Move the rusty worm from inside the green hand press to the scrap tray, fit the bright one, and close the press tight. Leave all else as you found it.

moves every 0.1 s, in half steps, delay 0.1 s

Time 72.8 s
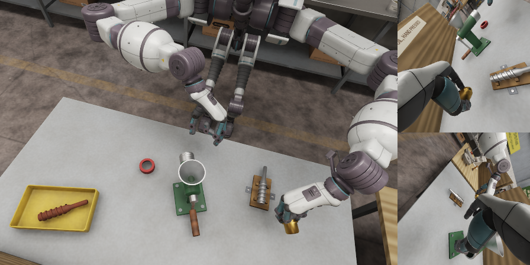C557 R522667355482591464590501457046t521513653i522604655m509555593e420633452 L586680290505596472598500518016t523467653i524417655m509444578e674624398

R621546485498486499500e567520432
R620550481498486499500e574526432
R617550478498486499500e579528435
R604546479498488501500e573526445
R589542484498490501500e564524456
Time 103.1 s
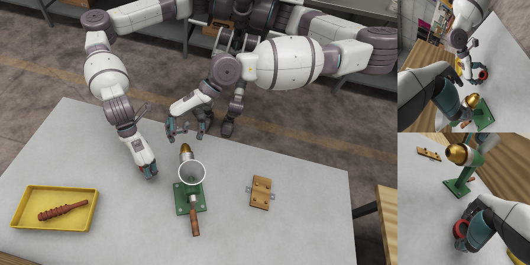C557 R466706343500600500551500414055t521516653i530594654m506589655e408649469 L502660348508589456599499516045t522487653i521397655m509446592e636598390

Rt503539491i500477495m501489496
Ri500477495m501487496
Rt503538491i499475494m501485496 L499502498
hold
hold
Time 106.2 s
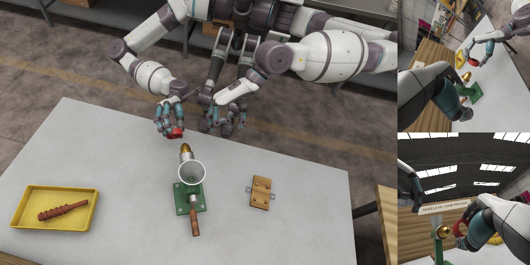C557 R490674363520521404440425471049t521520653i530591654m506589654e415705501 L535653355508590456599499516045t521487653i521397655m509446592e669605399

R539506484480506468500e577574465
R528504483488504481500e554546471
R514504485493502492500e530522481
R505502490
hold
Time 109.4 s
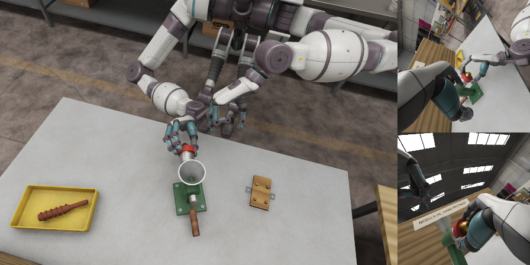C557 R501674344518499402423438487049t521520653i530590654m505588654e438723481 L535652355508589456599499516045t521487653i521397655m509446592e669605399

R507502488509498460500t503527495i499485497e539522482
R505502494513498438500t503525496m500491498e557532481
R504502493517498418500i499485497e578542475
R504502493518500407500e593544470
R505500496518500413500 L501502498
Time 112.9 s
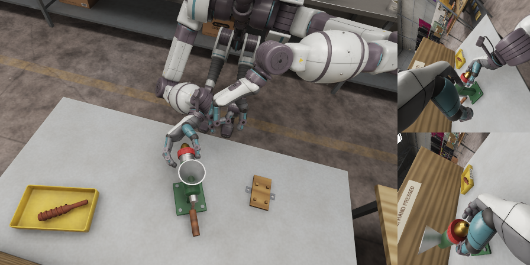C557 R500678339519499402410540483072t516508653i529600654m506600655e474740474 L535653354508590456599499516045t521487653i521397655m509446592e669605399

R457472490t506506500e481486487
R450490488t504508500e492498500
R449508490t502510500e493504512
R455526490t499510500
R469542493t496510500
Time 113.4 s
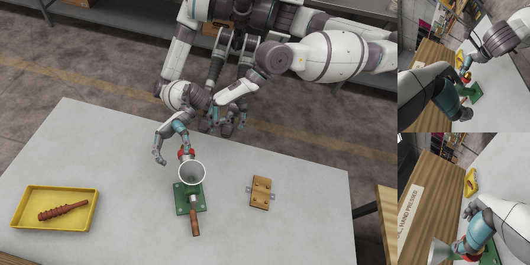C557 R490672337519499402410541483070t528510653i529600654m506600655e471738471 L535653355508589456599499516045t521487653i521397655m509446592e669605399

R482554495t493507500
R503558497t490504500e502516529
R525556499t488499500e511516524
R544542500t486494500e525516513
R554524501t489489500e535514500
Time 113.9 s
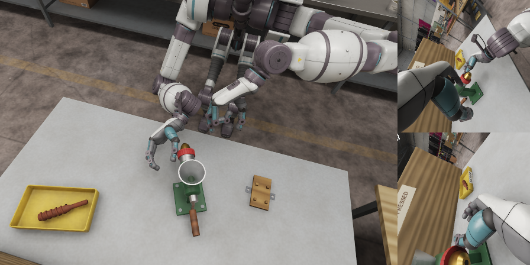C557 R485683337519499402411542483053t526527653i529600654m506600655e469741479 L534653355508589456599499516045t521487653i521397655m509446592e668605399

R559502501t494486500e535506485
R555482502t500485501e519494473
R541466505t503488501e509486466
R526456503t506492501e510484464
R510452499t508495501e506482465
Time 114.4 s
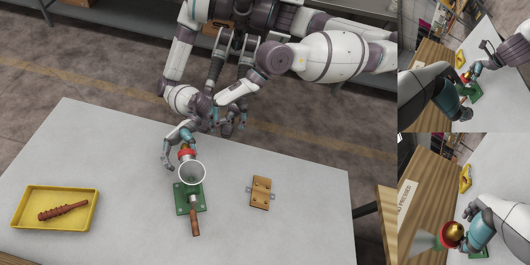C557 R498683338519499402410540483066t513513653i529600654m506600655e475742477 L535653354508590456599499516045t521487653i521397655m509446592e669605399

R493450496t508499500e497480470
R475458493t508502500e487482477
R460468491t507505500e479482485
R452488491t505508500
R447504491t503509500e491502511
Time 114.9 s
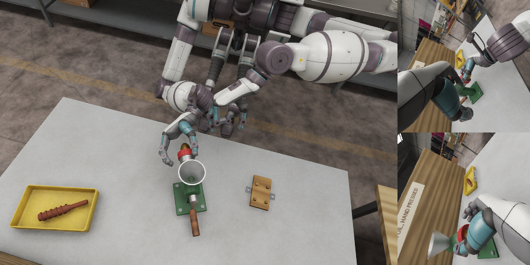C557 R496672337519499402410540483073t522506653i529600654m506600655e473737470 L535653354508590456599499516045t521487653i521397655m509446592e669605399

R453524491501500502500t500510500e494512521
R464538492500500506500t497511500e486512529
R478548496498500515500t494509500e479512535
R489554499497502524500t491511500e477512540
R506558498496502530500t484514500
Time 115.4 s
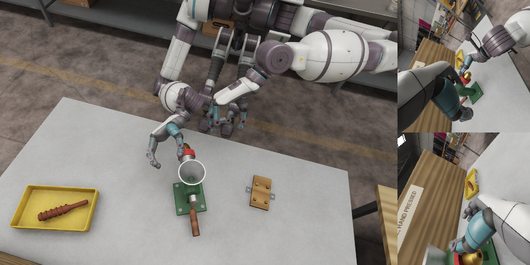C557 R486675335519499402409536482072t536508653i529600654m506600655e469739474 L535652355508589456599499516045t521487653i521397655m509446592e669605399

R521556500494500537500t477516501
R538550503494500543500t471514501
R551540504495500545500t459510501e485508527
R555526502495498545500t452501501
R560514499494500542500t448488502
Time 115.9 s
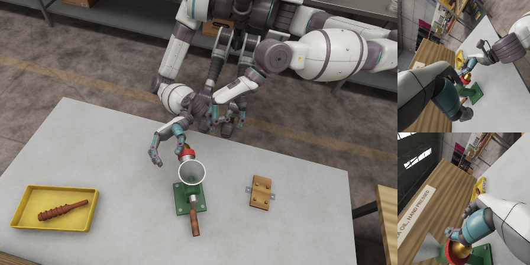C557 R490676338518499402402513482045t556535649i529600654m506600655e466739478 L534652356508589456599499516045t521487653i521397655m509446592e668605399

R557512494491502534500t451474502
R550512493493502525500t455461502
R553522495t457451502e519510501
R560532497t458442500e526514503
R552540499t458433499e525516507
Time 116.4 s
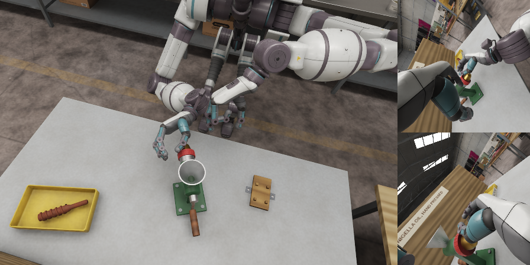C557 R495669340520500402402495480022t532558645i529600654m506600655e463737477 L534652355508589456599499516045t521487653i521397655m509446592e668605399

R526548490t458440494e516514512
R500514492497504505500t498489498e506502505
R497502503t521515507e501500504
Rt525521508e499500502
Rt518518504
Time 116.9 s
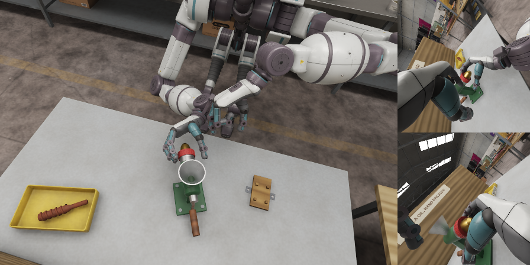C557 R502674340519500402402491481082t502498649i529600654m506601655e467740478 L535653354508590456599499516045t521487653i521397655m509446592e669605399

Rt509510501
Rt504505500
Rt502502500
R498502501
hold
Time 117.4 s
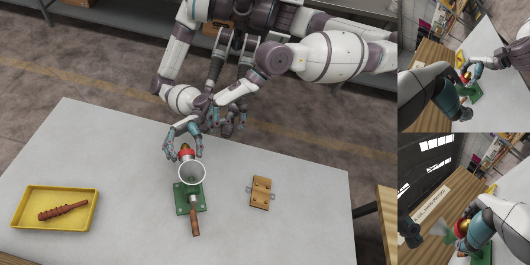C557 R502674340518500402402491482064t520516653i529600654m506600655e467739478 L535653354508590456599499516045t521487653i521397655m509446592e669605399

hold
hold
R491500497
R484498496
R486494496
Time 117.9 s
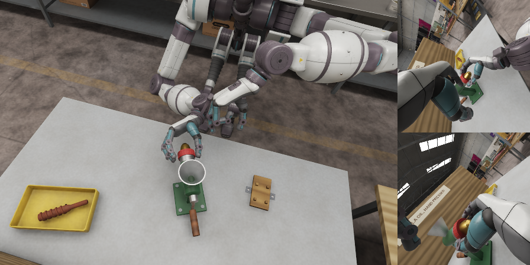C557 R501674340518500402402491482065t521515653i529600654m506600655e466739478 L535653354508590456599499516045t521487653i521397655m509446592e669605399

R490492495
R491484492
R487478491t502505500e492488486
R480474489t503508500e487484483
R471472488t503510500e483482484
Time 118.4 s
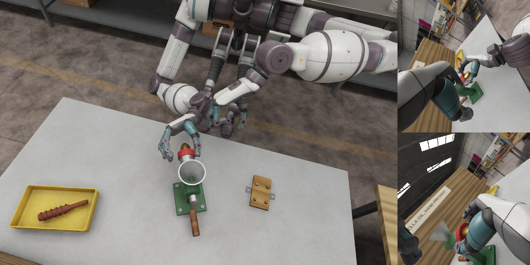C557 R499670339519500402402491481071t521509653i529600654m506600655e465738477 L535653355508589456599499516045t521487653i521397655m509446592e669605399

R460480485t501512500e480484489
R453490483t499512500e477486494
R453506483t496511500e476490505
R455522482t493509500e479496513
R465536487t492504500e485504521
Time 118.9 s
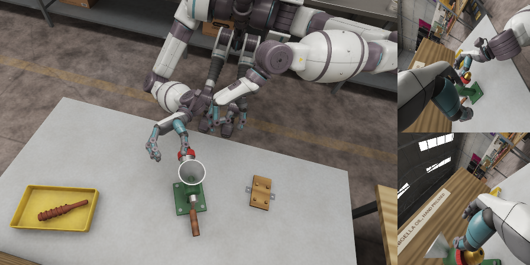C557 R488666336519499402402492481061t528519653i529600654m506600655e459734475 L535653355508589456599499516045t521487653i521397655m509446592e669605399

R475550493t489503500e491510526
R489560491t486500499e502514527
R507562489t485496499e514518521
R530552495t487491499e525520513
R544540500t489487500
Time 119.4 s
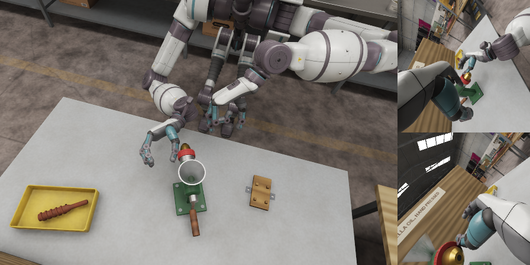C557 R484677336519500402402492481053t519527653i529600654m506600655e456736482 L534653355508589456599499516045t521487653i521397655m509446592e668605399

R551520504t496486500
R550502506t500489500
R546486507t503492500e528506483
R538476508t506494501e518498478
R526468505t507497501e513496480
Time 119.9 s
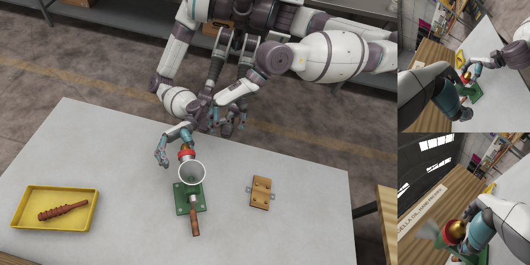C557 R496679337519500402402491482068t513512652i529600654m506600655e464740481 L535653354508590456599499516045t521487653i521397655m509446592e669605399

R518468503t508500501e509494481
R519480507t508503501e511498488
R522494510t508505501e513504496
R516500512t505505500e509506503
R504502513t500504500e500504508
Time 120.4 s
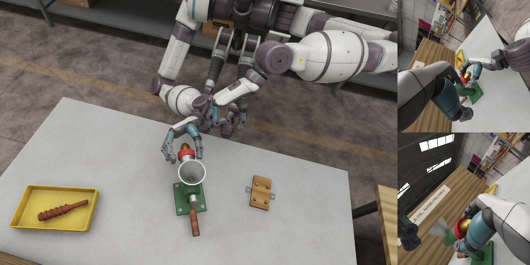C557 R502674339518500402402491482067t523513654i529600654m506600655e467739477 L535653354508590456599499516045t521487653i521397655m509446592e669605399

hold
Rt498501500
hold
R500500500
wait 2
R501498502
hold
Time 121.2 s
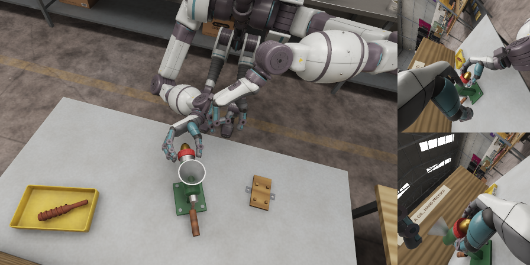C557 R502674340518500402402491482064t522516654i529600654m506600655e467740478 L535653354508590456599499516045t521487653i521397655m509446592e669605399

hold
hold
R500500500499500498500t500503500i500496500m500496500
Rt500506500i500493500m500493500
R500500500501500498500t500510500i500490500m500490500
R500500500501500496500t500511500i500489500m500489500
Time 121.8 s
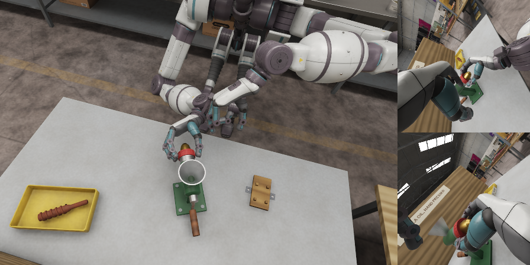C557 R502674340518500402402492482056t522519654i529596654m506596655e468740478 L535653354508590456599499516045t521487653i521397655m509446592e669605399

R500500500502500491500t500499500i501500500m500499500
R502500499504500484500t501513498i500493499m500497499
R502500499505500469500t503528494i500485497m500493497e533506486
R500500500508500458500t504538490i499477495m500488496
R500500500509500453500t506536490m500487496
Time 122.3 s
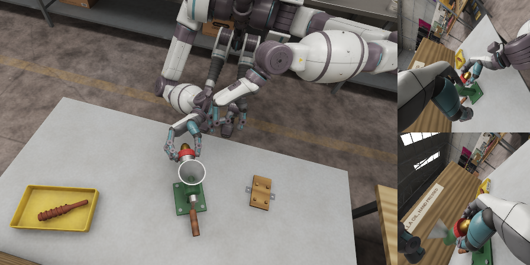C557 R502674340518499402402510482050t519523653i531593655m506593655e472741477 L535653354508590456599499516045t521487653i521397655m509446592e669605399

R500502500510500451500t508538490i498474494m500484496e558508479
R500502500510500451500t510538490
R500504500511500453500t512538490
R500504500510500462500i498476494e545500484
R502504499507500473500t516539489
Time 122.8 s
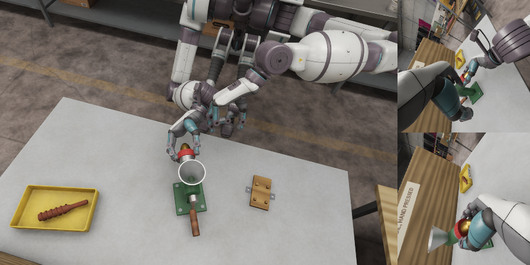C557 R502674340518499402415550484048t513523653i531591655m506593655e487743472 L535653354508589456599499516045t521487653i521397655m509446592e669605399

R502504499504500478500
R500500500499500504500t519539489
R500500500t520539489
hold
hold
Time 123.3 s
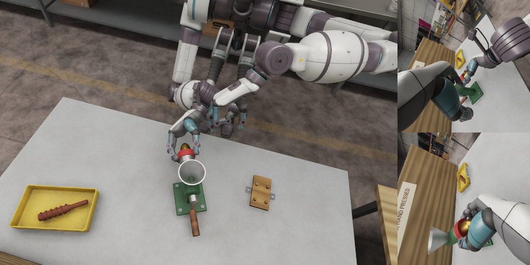C557 R502674340518500402415551485048t515523653i531591655m506592655e489743471 L535653354508590456599499516045t521487653i521397655m509446592e669605399

Rt519539489
hold
Rt514528494i498483496m500489497
Rt504508499i499495499m500497499
Rt499500500i500501500m500501500
Rt500499500
Ri500501500m500501500
R501500502t502500500i500501500
R499500504t502498500i500503500m500503500
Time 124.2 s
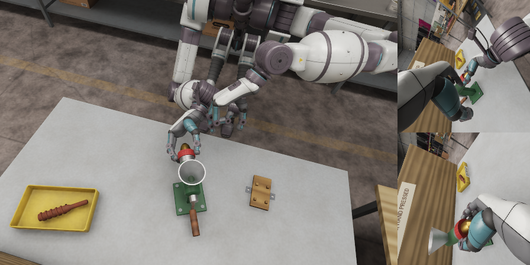C557 R502673340518499402416552485053t513520653i531593655m506595655e490743471 L535653354508590456599499516045t521487653i521397655m509446592e669605399

R499500511t504494500i499507500m500507500
R496502520t506491500i499510500m500510499e491506513
R493502533t505491500i499511499m500510499e485508521
R490500545t504492501i499510500m500510500e487512527
R491496553t502493500i500509500m500508500e488514531
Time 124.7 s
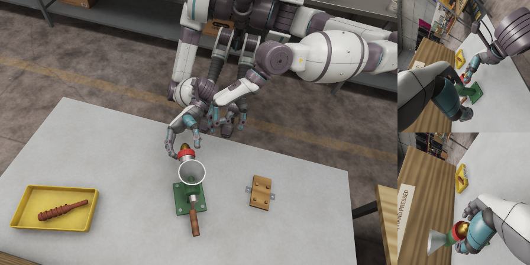C557 R501674346518499402416553485073t520511653i530604654m506606654e488744474 L535653354508590456599499516045t521487653i521397655m509446592e669605399

R490494557t501495500i500505500m500504500e487514533
R487490562e485512534
R486484565e459502529
R487484560e440492522
R488484551e453494516
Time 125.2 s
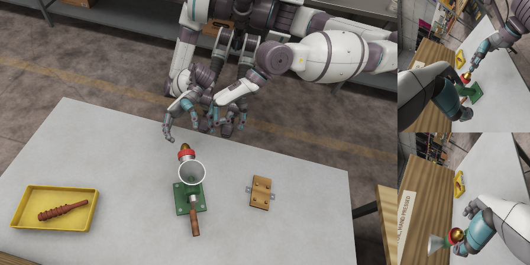C557 R498671361518499402416552485085t521505653i530611654m506611654e483747482 L535653354508590456599499516045t521487653i521397655m509446592e669605399

R492488536e478498511
R497492520
R500496508
hold
hold
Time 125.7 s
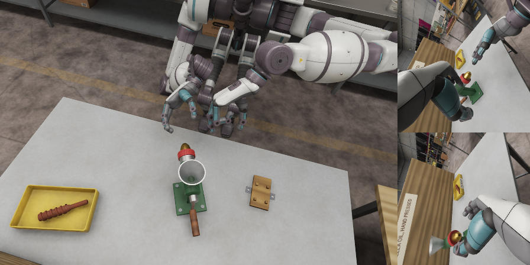C557 R496668370518499402416552485085t521505653i530611654m506611654e477746485 L535653354508590456599499516045t521487653i521397655m509446592e669605399

hold
hold
hold
hold
hold
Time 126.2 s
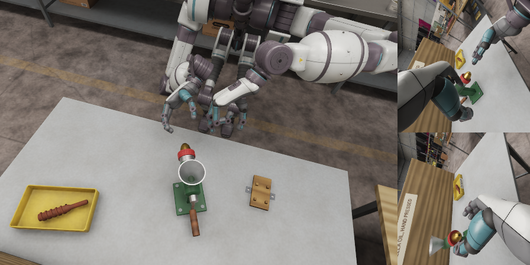C557 R496668370518499402416552485085t521505653i530611654m506611654e477746485 L535653354508590456599499516045t521487653i521397655m509446592e669605399

hold
hold
hold
hold
hold
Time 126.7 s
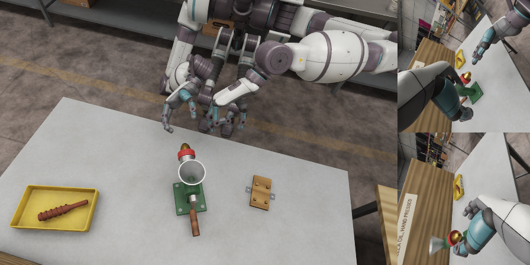C557 R496668370518499402416552485085t521505653i530611654m506611654e477746485 L535653354508590456599499516045t521487653i521397655m509446592e669605399

done
